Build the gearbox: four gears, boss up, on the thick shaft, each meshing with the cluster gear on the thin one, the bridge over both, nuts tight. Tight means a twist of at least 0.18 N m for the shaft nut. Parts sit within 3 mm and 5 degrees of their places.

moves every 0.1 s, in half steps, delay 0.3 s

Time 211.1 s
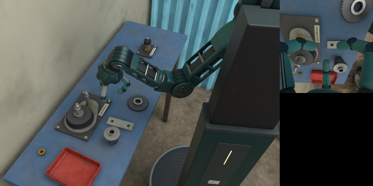C547 R481698429499600499564500423048t500468636i528516637m472516636e547677424

R579562535501512498500
R563550527501508498500
R542534518
R521518509
hold
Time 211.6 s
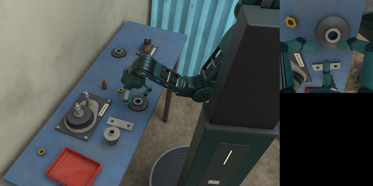C547 R501713438499600500556500417048t500468636i528516637m472516636e569687428

hold
hold
hold
R501516498
R501530496
R503538497
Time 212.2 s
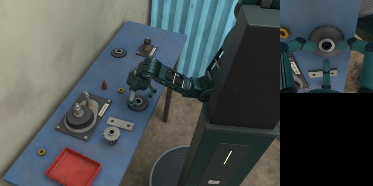C547 R504716439500600500556500417048t500468636i528516637m472516636e573688429

R501534498
R500522500
hold
R500502500
Rt500502500i498499500m502499500
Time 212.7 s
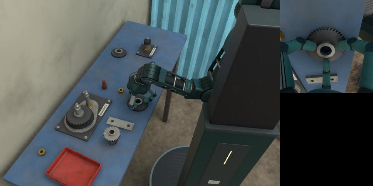C547 R504723439500600500556500417048t500468636i528516637m472516636e576689429

Rt500504500i496497500m504498500
hold
Rt500504500i496498500m504498500
Rt500505500i496498500m504498500
Rt500499500i496498500m504498500
Rt500499500i500500501m501499500
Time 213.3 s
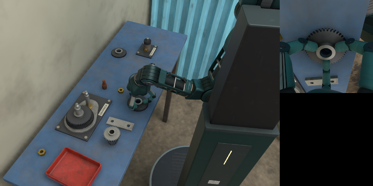C547 R504723439500600500556500417039t500472636i524514636m476514636e576689429

Rt500505497i493496496m507496496
Rt500512494i486492491m514492491
Rt500517491i480488485m520488485
Ri481489486m519489486
Rt500515492
hold
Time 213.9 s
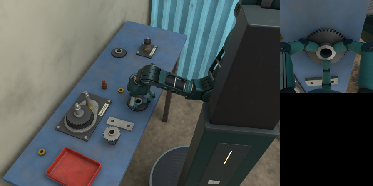C547 R504723439500600500556500417034t500474635i522513635m479512635e576689429

hold
R494482498
R485460493498498499500
R460436483500494500500
R439420474500492500500
R424418467500492500500
R418422465500492500500
R416428464500492500500
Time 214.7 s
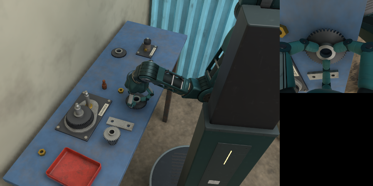C547 R499715436500600500558500419034t500474636i522513635m479512635e566686427

R418428465499492502500
R418428465499492502500
R416428464499492502500
R416428464500492500500
R416430464502492501500
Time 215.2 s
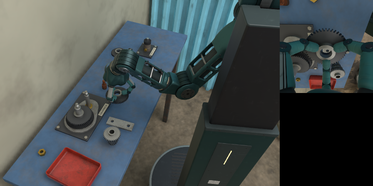C547 R478696427500600500564500423034t500474636i522513635m479512635e542673422

R415432462500490503500
R415440462499492502500
R424470467499494502500
R436506472500496503500
R459542480
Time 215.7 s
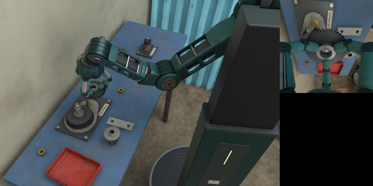C547 R456679418500600500570500428034t500474636i522513635m479512635e523652416

R479560491
R496572499499500502500
R502572501
R502564501
R500548500
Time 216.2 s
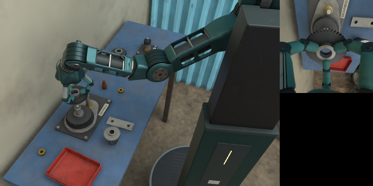C547 R444686413500600500571500430034t500474636i522513635m479512635e519646414

R501526498
hold
hold
Rt500515491i482488487m518488487
R502496501
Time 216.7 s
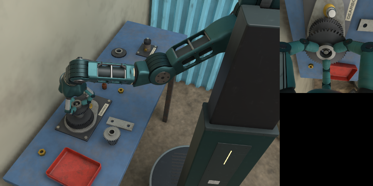C547 R444699413500600500571500430034t500474636i522513635m479512635e521650415

hold
R500498503i482488487m518488487
R502504501i482488487m518488487
R502512501i482488487m518488487
R503526500i482488487m518488487
R500538500i482488487m518488487
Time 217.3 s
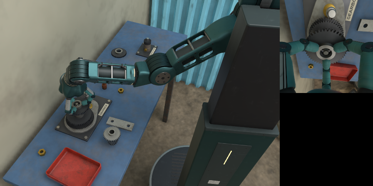C547 R444699413500600500571500430034t500474636i522513635m479512636e521650415

R503538500i482488487m518488487
R500530500i482488487m518488487
R502514501i482488487m518488486
R500502500i482488487m518488486
R503498500i482488487m518488486
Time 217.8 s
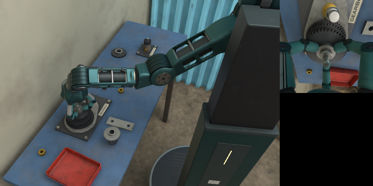C547 R444708413500600500571500430034t500474636i522513635m479512636e522651415

Ri482488487m518488487
Ri482488487m518488487
R501500498t500511493i486490490m514491490
Rt500504498i495496497m505496497
R500498500t500499500i500500501m500500501
